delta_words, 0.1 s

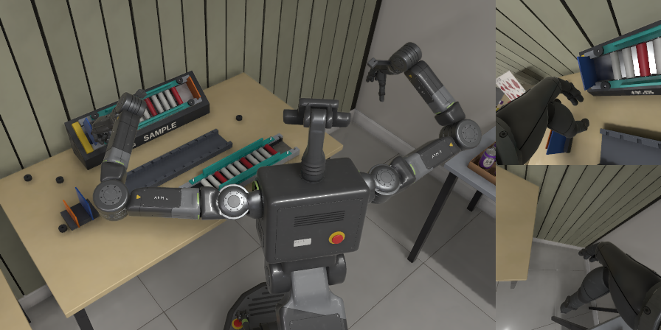R 491 992 1379, 0 100 0, -19 0 98, 96, tips 15 -12 123, 21 106 124, 4 106 125, -13 107 122, -28 104 102. L -429 1089 1169, -6 100 0, 95 6 -30, 35, tips 15 -22 124, 23 -72 125, 7 -72 125, -10 -40 66, -22 -39 59. Base. Camera 1260, 2 71 70, 100 -3 0

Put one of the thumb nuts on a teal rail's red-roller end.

R right 0 tipaway 0t500500500 L left 58 up 5 near 10 ccw 6 open 1t500500500i500500500m500500500r500500499l501500500 B500500500
